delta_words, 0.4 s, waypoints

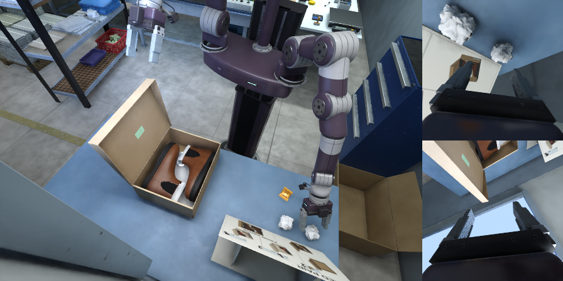R -191 347 563, -21 80 -57, 83 -16 -53, 86. L 445 863 217, 4 83 -56, 100 1 10, 86. Base. Camera 1727, 3 80 59, 100 -4 0

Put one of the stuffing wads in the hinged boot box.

R left 1 away 1 L right 5 down 2 near 1 tipnear 1 ccw 1
